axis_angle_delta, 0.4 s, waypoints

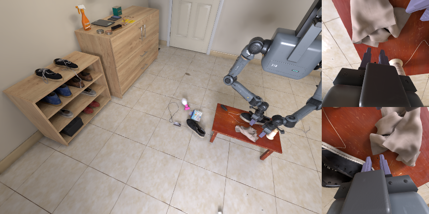R 176 21 295, 9 3 -100, 87 -49 6, 26. L 275 110 295, 4 -8 -100, -95 32 -6, 26. Base. Camera 1384 -328 1405, -61 -32 -72, -49 87 3

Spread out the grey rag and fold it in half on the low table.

right position: 0.7 1.3 -4.6; rotation: 0.35 0.94 0.00 0.5
left position: -0.5 -0.8 -4.7; rotation: -0.42 0.91 0.00 0.7
base: 0.0 0.0 0.0
